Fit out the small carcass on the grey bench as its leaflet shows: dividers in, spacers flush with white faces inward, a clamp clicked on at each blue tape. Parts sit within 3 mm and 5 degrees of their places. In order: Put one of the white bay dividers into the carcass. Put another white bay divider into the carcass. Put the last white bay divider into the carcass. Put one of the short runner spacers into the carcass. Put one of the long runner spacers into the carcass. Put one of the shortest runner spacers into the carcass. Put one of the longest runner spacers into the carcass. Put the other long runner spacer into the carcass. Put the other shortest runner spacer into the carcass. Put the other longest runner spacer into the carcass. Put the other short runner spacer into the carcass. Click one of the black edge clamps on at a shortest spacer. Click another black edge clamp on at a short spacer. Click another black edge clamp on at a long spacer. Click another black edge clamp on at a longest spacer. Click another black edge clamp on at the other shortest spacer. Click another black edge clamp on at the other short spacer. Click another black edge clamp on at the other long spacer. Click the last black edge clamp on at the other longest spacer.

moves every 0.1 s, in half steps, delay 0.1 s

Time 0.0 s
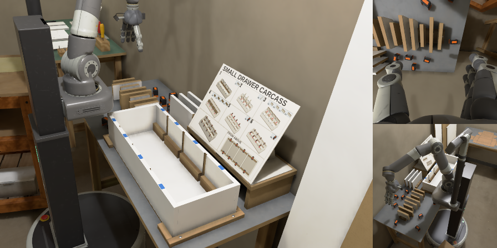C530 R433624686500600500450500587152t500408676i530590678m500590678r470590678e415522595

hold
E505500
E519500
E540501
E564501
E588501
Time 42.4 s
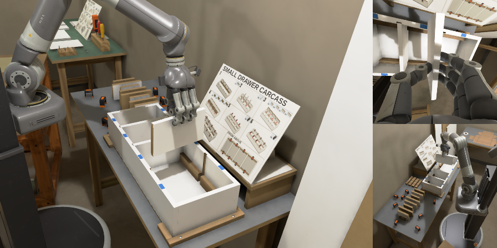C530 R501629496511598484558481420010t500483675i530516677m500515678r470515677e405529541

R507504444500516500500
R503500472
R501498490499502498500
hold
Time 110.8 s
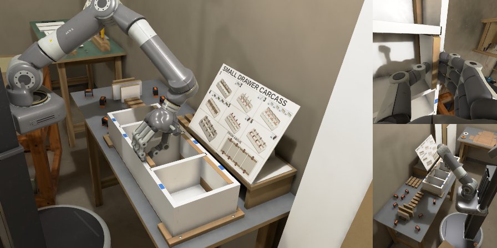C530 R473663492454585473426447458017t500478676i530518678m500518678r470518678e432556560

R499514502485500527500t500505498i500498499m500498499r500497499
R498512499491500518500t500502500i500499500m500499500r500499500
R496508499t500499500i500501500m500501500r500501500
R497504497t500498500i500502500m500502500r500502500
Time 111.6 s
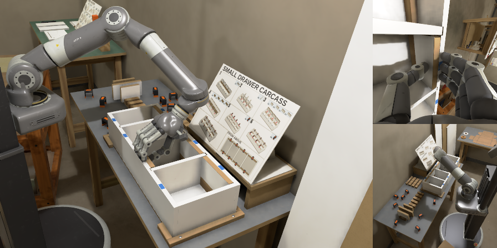C530 R473665492441574467436433463026t500473676i530522678m500522678r470522678e439569562

R499500502m500503500
Rt500500499
Rt500502500
R500492500502500494500
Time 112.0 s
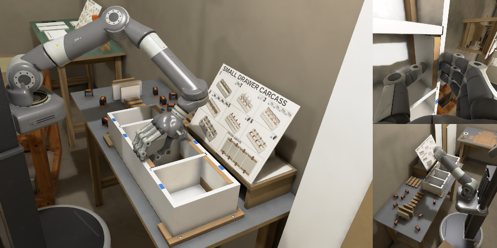C530 R473665492441574467436433463033t500470676i530526678m500526678r470526678e439569562

R502476501507500488500
R499460502511500480500e463434484
R498448499515500473500
R493448511518496472500
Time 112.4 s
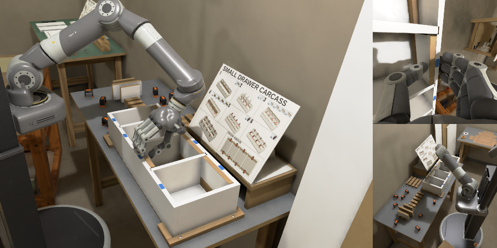C530 R474659492450582472429443459032t500471676i530526678m500526678r470526678e435561561

R489458534514492477500
R483472564510484484500m500499500r500499500
R476484589507478489500t500504499i500499500m500498499r500497499
R473490600504474493500t500503500i500497500m500496500r500496500
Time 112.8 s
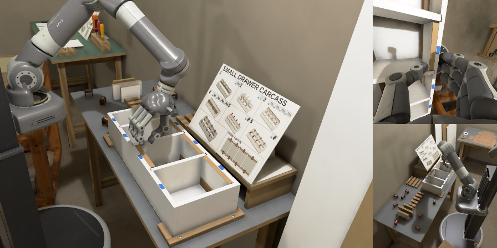C530 R471651502467592477425460447031t500472676i530526678m500526678r470526678e420543561

R473494602505474495500t500502500i500499500m500499500r500499500
R473498602505474495500t500504499i500498500m500498500r500498500
R474500603505474495500t500500501i500500501m500499500r500499500
R472500604507474496500t500503500i500499500m500498500r500498500
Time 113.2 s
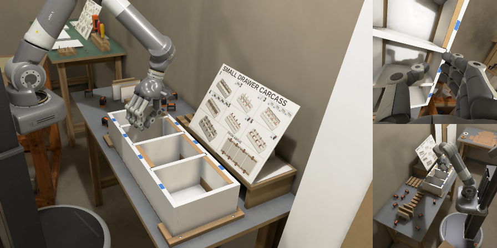C530 R465650525477594475436466431025t500475675i530524678m500524678r470523678e403533567

R473502602507474496500t500500501i500498500r500499500
R473502602507474496500t500502499r500498499
R473502602507474496500t500499500r500501500
R473502602509472496500t500499500r500501500
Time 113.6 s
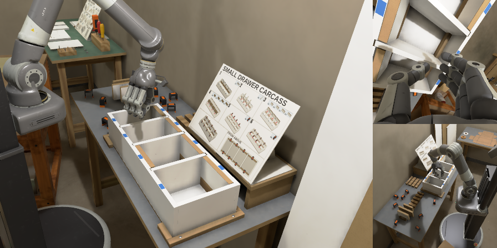C530 R459650549486596475451472418022t500476676i530523678m500522678r470521678e390527569

R475502603509472498500t500499500
R475502603509474498500
R475502603509474498500
R473500600509474498500
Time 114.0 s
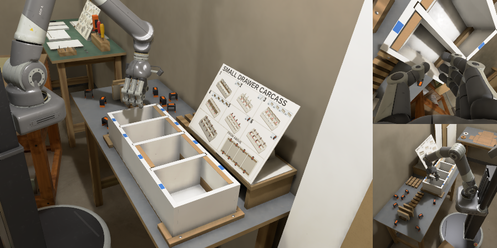C530 R454651572493597479469478408023t500475676i530522678m500522678r470522678e381525570

R473500600509474498500
R475504601509474498500
R475506603511474499500
R473506602510472501500
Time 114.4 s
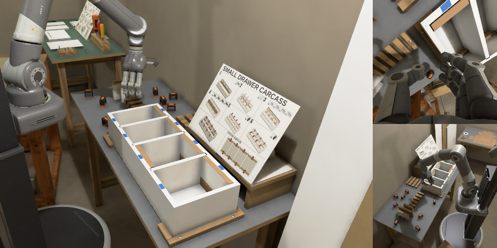C530 R448652595498599484488484402023t500475675i530522678m500522678r470522678e377525572

R473504600510472501500
R475506601510474501500
R475510601508474500500
R475512601510474501500
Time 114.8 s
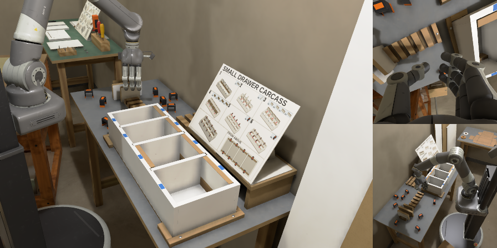C530 R442653618501599490509490401023t500475675i530522678m500522678r470522678e376527577

R475512601510474501500
R476514599510474503500
R476520599510474503500e513522535
R476524599510474503500e517526536
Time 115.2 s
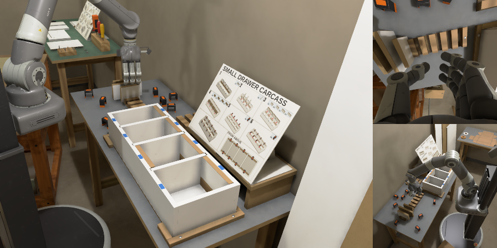C530 R437655638501600495527495404023t500475675i530522678m500522678r470522678e376531586

R476526597510474503500
R482524584508478502500
R487520563508484502500
R492514537506490502500
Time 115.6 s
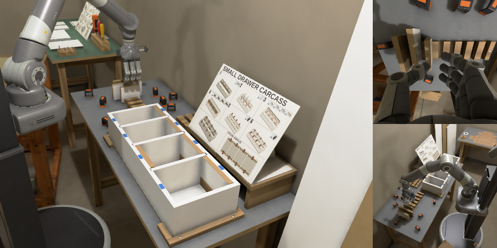C530 R431661659499600501545501411023t500475675i530522678m500522678r470522678e379538595

R498506516
R498502506502498501500
hold
hold
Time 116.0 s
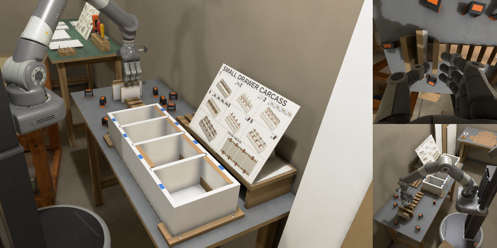C530 R430663665498600503550503413023t500475675i530522678m500522678r470522678e380540597

hold
hold
R500518500
R501534498
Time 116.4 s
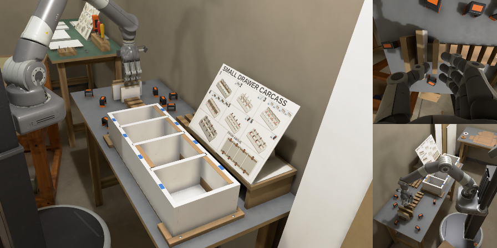C530 R430663665498600503550504413023t500475675i530522678m500522678r470522678e380540597

R501542498
R500542500t500503500i500496500m500496500r500496500
R500538500t500504500i500495500m500495500
R500532500i500495500m500495500r500496500
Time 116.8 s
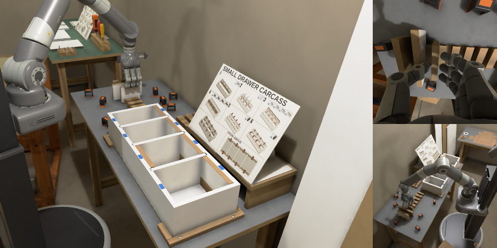C530 R430673665498600503550504413021t500476675i530521678m500520678r470521678e382544601

R501520498t500504500i500495500m500495500r500496500
R501508498t500499500i500495500m500499500r500496500
Ri500501500r500495500
R500504500t500503499i500499499m500498499r500499500
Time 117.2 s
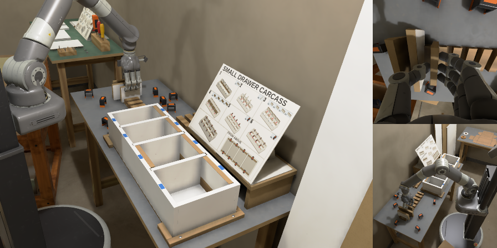C530 R430676665498600503549504413016t500478676i530516678m500517678r470517678e383545602

Rt500509497i500497498m500496498r500499499
Rt500514496i500494498m500493498r500497498
Rt500513496i500493498r500495498
hold
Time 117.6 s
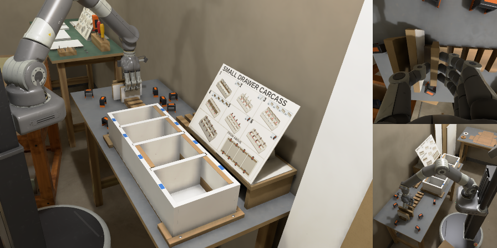C530 R430677665498600503550504413013t500480675i530517678m500517678r470517678e383546602

R500496500t500511496r500494498
R500472500
R500444500
R499416496
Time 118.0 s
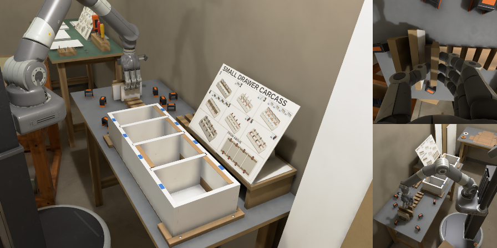C530 R430673665498600503549504413013t500480675i530516678m500517678r470517678e383545601

R500400492500496500500
R502398478500490500500
R503406459500484500500
R504424437500474500500
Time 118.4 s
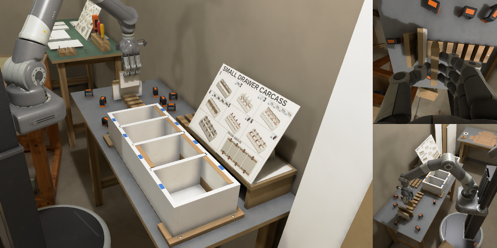C530 R430654662498600504553504415013t500480675i530516678m500516678r470517678e378536592

R507444421498466501500
R507460413498464501500
R505472410498464499500
R506478408498464499500
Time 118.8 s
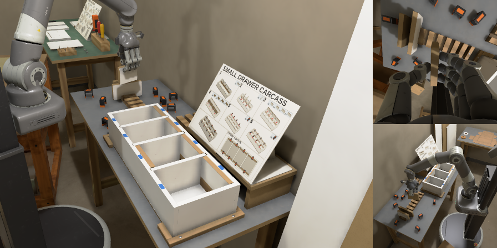C530 R432640644498600503573504432013t500480675i530516678m500516678r470517678e376526577

R505484410498464501500
R507490411498462501500
R507492411498462499500
R505494410498464499500
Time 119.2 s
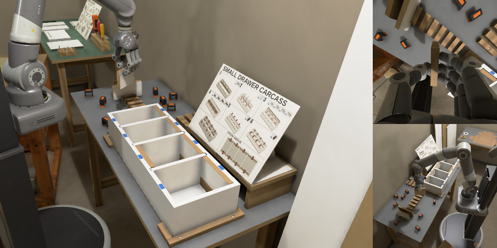C530 R433637624497600502590503456013t500480675i530516678m500516678r470517678e373521563

R505496410498464499500
R505500412498464501500
R505500412498464501500
R505500410498464499500
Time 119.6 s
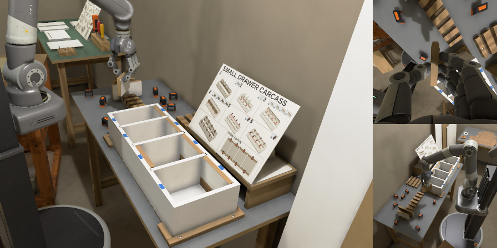C530 R434636604497600501598503483013t500480675i530516678m500516678r470517678e369518552

R505500410498464499500
R505502412498464499500
R507504413498464499500
R507504413500464500500
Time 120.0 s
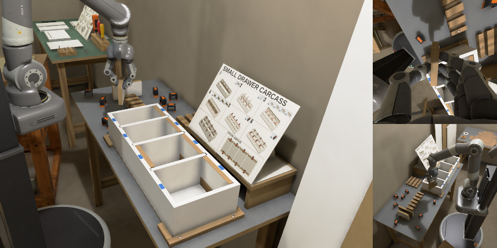C530 R435637584498600500599502511013t500480675i530516678m500516678r470517678e364516542

R505506410499464502500
R505508410498464501500
R506508417498466499500
R503506435498472499500
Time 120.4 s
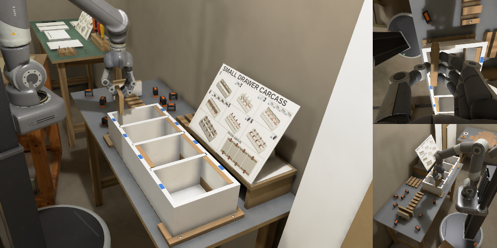C530 R436639564497600500592503538013t500480675i530516678m500516678r470517678e361516536

R502504453498480499500
R502504476498490499500
R502500492498496499500
R501498498
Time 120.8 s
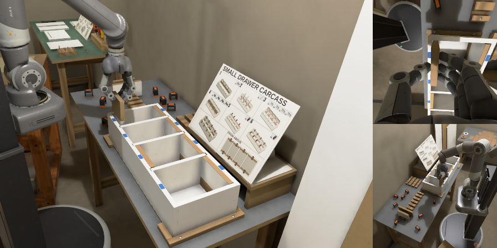C530 R437640555498600500587502550013t500480675i530516678m500516678r470517678e359516534

hold
R500500500
hold
hold
hold
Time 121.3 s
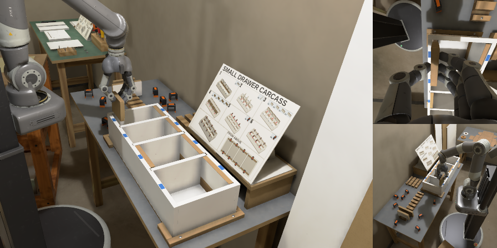C530 R437640555498600499587503550013t500480675i530516678m500516678r470517678e359516534

R501510498502502501500t500509497i500494498r500495498
R499520498504502501500t500508497i500495498
R501518498505500503500t500507497m500494497r500496498
R501512498t500506498m500495498
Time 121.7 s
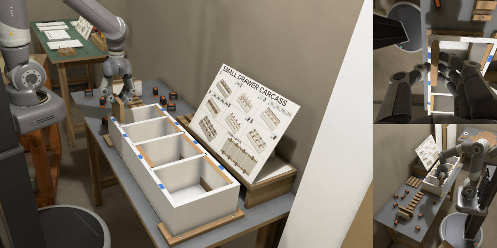C530 R437643554497600501587502549013t500480676i530516678m500516678r470517678e360516535

R501510498i500496498r500497499
R501510498i500496499
R498514499497500497500
R495522505493500496500t500506498i500497499m500496499
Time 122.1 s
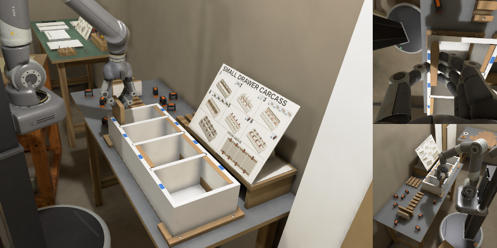C530 R437645554496600501587503550014t500479676i530516678m500516678r470517678e363516537

R493536504
R496546501
R499548498r500497499
R499544498500500500500
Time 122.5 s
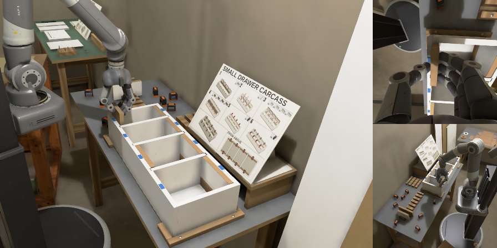C530 R436653555497600498587503549014t500479676i530516678m500517678r470517678e367516541

R496532499
R498520499499500502500
R500512500493500512500
R504510501486500523500
